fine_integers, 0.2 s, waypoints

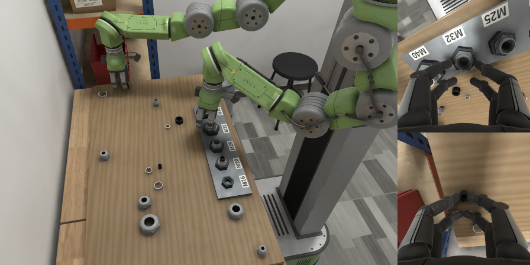R 646 -323 33, 0 0 -100, 11 99 0, 12, tips 18 -14 145, 18 14 145, -18 6 143, -18 -8 143. L 364 -28 67, 7 -5 -100, 42 91 -1, 42, tips 18 28 146, 18 -30 147, -18 -20 144, -18 21 144. Base. Camera 547 740 832, -14 -68 -72, -98 19 1
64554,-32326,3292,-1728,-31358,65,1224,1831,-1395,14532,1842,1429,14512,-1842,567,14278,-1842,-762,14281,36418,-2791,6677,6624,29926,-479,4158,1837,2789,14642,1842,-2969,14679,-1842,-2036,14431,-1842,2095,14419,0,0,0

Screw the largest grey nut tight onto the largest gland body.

64507,-32280,4739,-1732,-31361,67,0,1833,-741,14298,1842,384,14214,-1842,288,14181,-1842,-371,14182,37434,-1422,8241,5363,30178,-348,4412,1837,3225,14642,1842,-3164,14678,-1842,-3126,14672,-1842,3134,14673,16,8,1
